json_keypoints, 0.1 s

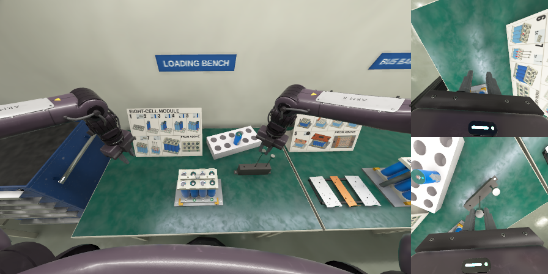R 524 -249 214, 0 1 -100, -56 -83 -1, 19. L 447 357 226, 0 0 -100, 96 -27 0, 31. Base. Camera 136 5 738, 66 3 -75, 5 -100 0
{"right": {"points": [524.5, -249.6, 334.1, 535.4, -232.4, 214.2, 513.4, -264.8, 214.0]}, "left": {"points": [446.9, 357.3, 346.1, 471.1, 350.1, 226.1, 422.5, 363.9, 226.1]}, "base": [0.0, 0.0, 0.000]}

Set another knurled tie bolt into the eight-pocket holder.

{"right": {"points": [523.8, -247.8, 378.2, 528.6, -239.1, 258.2, 519.0, -256.8, 258.2]}, "left": {"points": [446.7, 357.7, 346.2, 470.9, 350.4, 226.2, 422.3, 364.2, 226.2]}, "base": [0.2, -0.1, 0.000]}
